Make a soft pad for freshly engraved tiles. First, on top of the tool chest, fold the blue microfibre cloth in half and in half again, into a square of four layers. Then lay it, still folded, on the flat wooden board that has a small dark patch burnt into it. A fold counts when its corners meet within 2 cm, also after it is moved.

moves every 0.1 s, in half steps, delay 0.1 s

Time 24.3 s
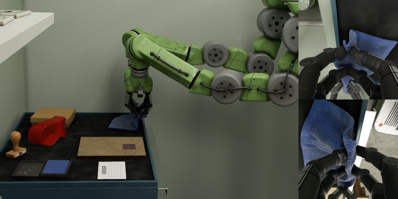C514 R492612689507594465598499519001t518499647i518516648m482508648r482491648e566564708 L493610664499594534400500495001t518507647i518490648m482495647r482505647e565577622

hold
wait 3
L509496497
R503468501 L512496498
hold
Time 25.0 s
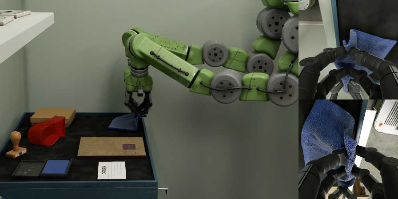C514 R492612689507593465598499519001t518499647i518516648m482508648r482491648e566564708 L493610664499594534400500495001t518507647i518490648m482495647r482505647e565577622

hold
hold
R503466501
R503464501
R503462501
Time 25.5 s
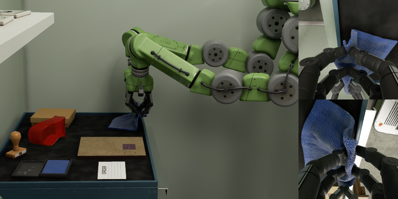C514 R492612689507593465598499519001t518499647i518516648m482508648r482491648e566563708 L494610664499594534400500495001t518507647i518490648m482495647r482505647e565577622

R503462501
R503464501
R504470501 L506496498
R503468501
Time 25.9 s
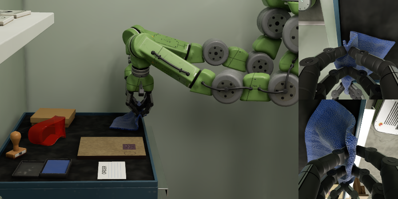C514 R492610689507593465598499519001t518499647i518516648m482509648r482491648e565562708 L494609664498594534400500495001t518507647i518490648m482495647r482505647e565577622

R501468502
R503466501
R504464501
hold
